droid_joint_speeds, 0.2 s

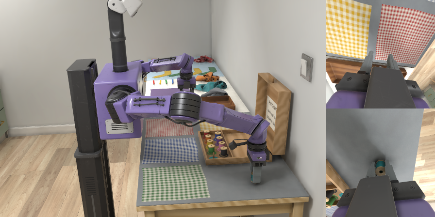R joints 108 43 49 85 -52 -74 55, 560 -281 24, 0 0 -100, 0 -100 0, 27. L joints 160 100 28 136 -47 -127 -4, 348 339 139, 0 0 -100, -100 1 0, 42. Torso joints 670. Base. Camera 230 -1493 762, -1 94 -34, 100 -1 -5

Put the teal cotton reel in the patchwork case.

[0.28, 0.06, -0.01, 0.10, 0.19, -0.24, 0.07, 0.77, 0.00, -0.01, 0.00, 0.00, 0.00, 0.00, 0.00, 0.55, -0.001, 0.000, 0.000, 0.00]
